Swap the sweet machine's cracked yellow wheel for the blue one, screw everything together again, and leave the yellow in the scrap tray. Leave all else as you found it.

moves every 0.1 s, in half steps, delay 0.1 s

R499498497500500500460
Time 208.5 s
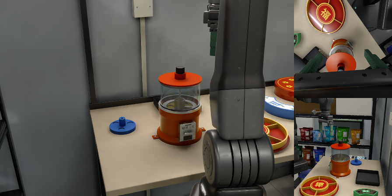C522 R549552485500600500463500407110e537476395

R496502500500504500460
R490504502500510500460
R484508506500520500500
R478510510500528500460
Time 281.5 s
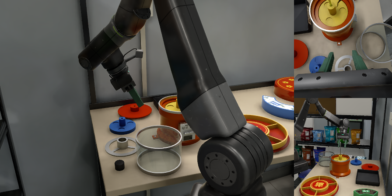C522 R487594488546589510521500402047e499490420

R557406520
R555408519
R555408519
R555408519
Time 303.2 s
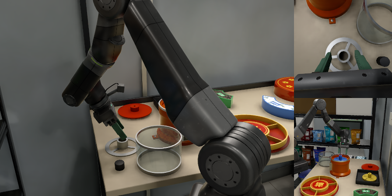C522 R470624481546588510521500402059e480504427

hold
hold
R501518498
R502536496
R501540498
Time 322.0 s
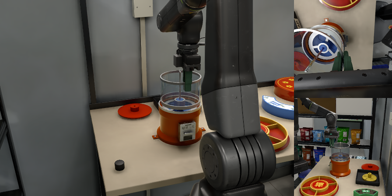C522 R526585484500600500521500402004e531478405

R498506499
R498508499
R499508497
R499508497
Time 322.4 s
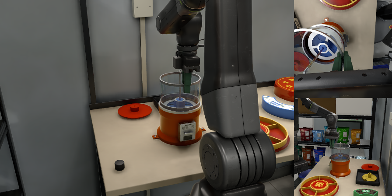C522 R526587484500600500521500402004e530478407

R501506498
R501504498
hold
R499502497
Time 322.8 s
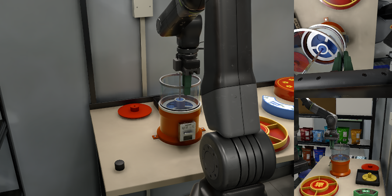C522 R526589484500600500521500402004e530478407

hold
hold
R499498497
hold
R501498498502500501500
hold
R499496497
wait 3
R500500500500500500522
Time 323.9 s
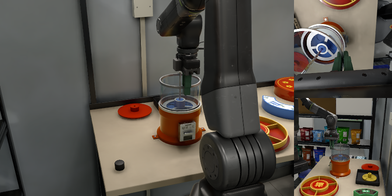C522 R526588484500600500521500402004e530478407

hold
R499500497
hold
hold
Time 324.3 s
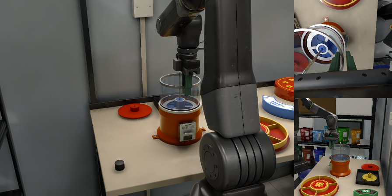C522 R526589484500600500521500402024e530478407

hold
R499494497
R501480498
R500460500
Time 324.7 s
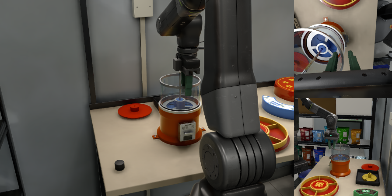C522 R526588484500600500521500402026e530478407

R501430498
R498408499
R495400502500504500500
R488408512500506500535
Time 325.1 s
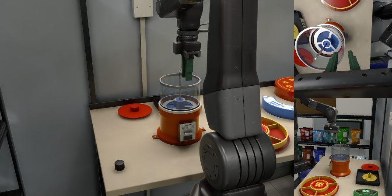C522 R526572484500600500520500402026e532477401

R476428533500510500500
R462454553500514500500
R452494566498518499500
R447528570500522500500
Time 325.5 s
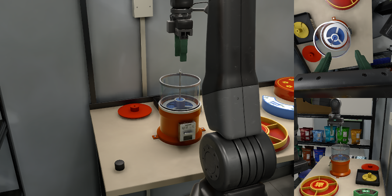C522 R520559493500600500512500401061e531477402

R447548572500526500500
R448556573500528500500
R447560572502528501500
R447560572502530501500
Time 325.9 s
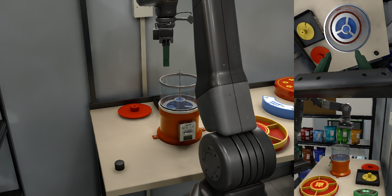C522 R509569509500600499492499400061e524483419

R447558570502532501500
R450562569502532501500
R453568564502530501500
R456574561502530501500
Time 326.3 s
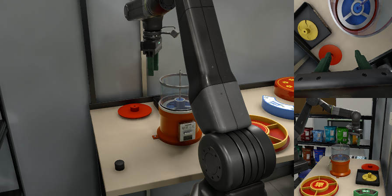C522 R497583525500600500470500405061e515493436

R459576560500530500500
R456576561500530500500
R456576561502528501500
R457576559502526501500
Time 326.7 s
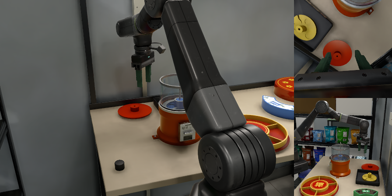C522 R488600538500600499449499414061e507507452

R459574560502524501500
R460574557502520501500
R469570543502516501500
R481562526502512501500
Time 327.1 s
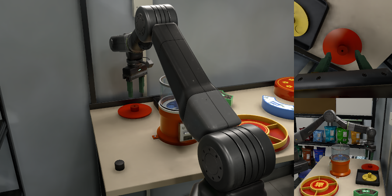C522 R479616551500600499436500423061e500526464

R493546510
R497530501
R501512498
hold
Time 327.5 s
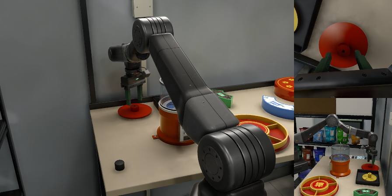C522 R477626554500600500433500426061e498534469

hold
R502498496
R502502496
R502516496
R502528496
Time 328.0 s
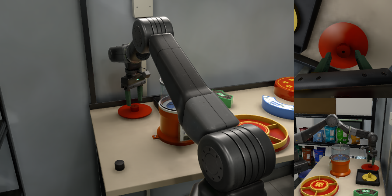C522 R477626554500600500433500426061e498535469

R500532496
R500526496
R501514498
hold
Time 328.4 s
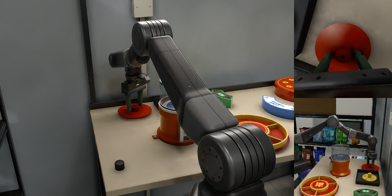C522 R477632553500600500433500426061e497537470

hold
R502496496500500500460
R502498496500500500460
R501498498500500500460
hold
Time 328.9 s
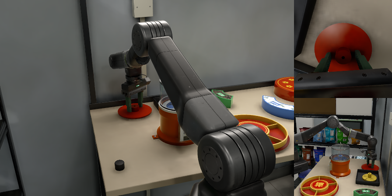C522 R477633553500600500433500426061e497537470

hold
R501498498500500500460
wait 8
R500496496
hold
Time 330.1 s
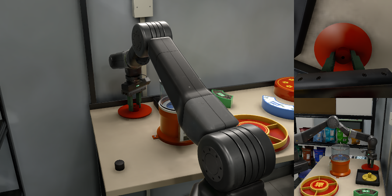C522 R477633554500600500433500426039e497538470

hold
R501494498
R501482498
R501464498502498501500
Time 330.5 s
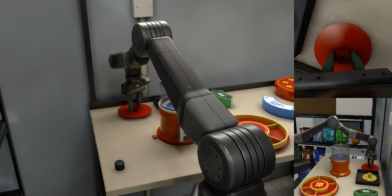C522 R477633553500600500433500426039e497538470

R502438496502494501500
R504418495500488500500
R511406485500484500500
R521406474500482500500
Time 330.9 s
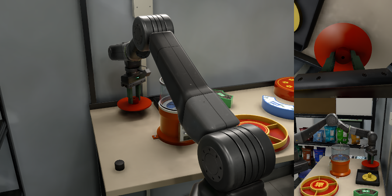C522 R477621553500600500436500423039e498532468

R529402465500478500500
R534402461498474499500
R535402459498472499500
R535402459500472500500
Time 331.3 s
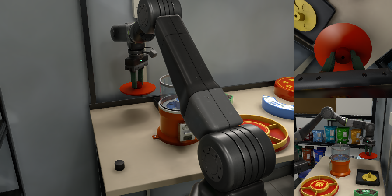C522 R483601547500600500450500414039e503517459

R535402459500472500500
R537404458500470500500
R542416453500470500500
R549428443500472500500
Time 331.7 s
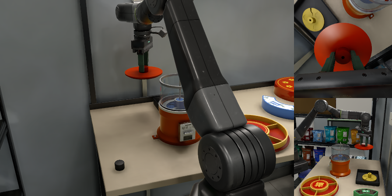C522 R490581538500600500470500405039e509504449

R555434435500472500500
R559436430498470499500
R559438430499470497500
R561440431501472498500
